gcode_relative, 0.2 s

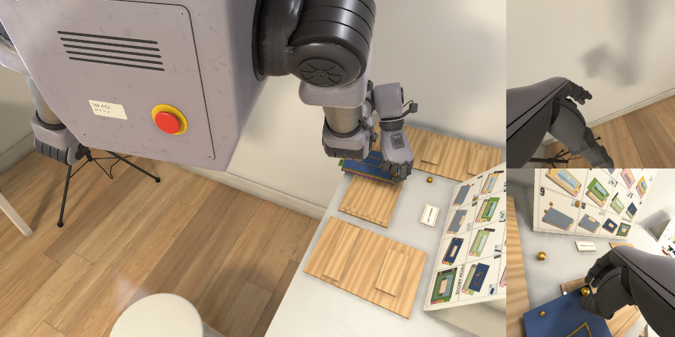R 422 -410 790, 5 3 -100, -86 -50 -6, 24, tips 15 28 124, 22 67 125, 5 69 126, -11 40 64, -27 38 58. L 487 386 893, 0 0 -100, -100 0 0, 96, tips 15 12 123, 26 -105 124, 5 -106 125, -16 -106 122, -40 -102 103. Base. Camera -405 -270 1619, 65 23 -73, 29 -96 -5

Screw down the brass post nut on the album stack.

T1 G91 G1 X0.4 Y-0.1 Z11.7 A-0.6 B0.9 C5.0 S1.5
T1 M100 (thumb) 0.4 3.7 -1.1
T1 M100 (index) -0.3 -3.0 -0.3
T1 M100 (middle) 0.0 -3.3 -1.2
T1 M100 (ring) 0.3 0.6 -3.1
T1 M100 (little) -0.4 -0.1 -1.5
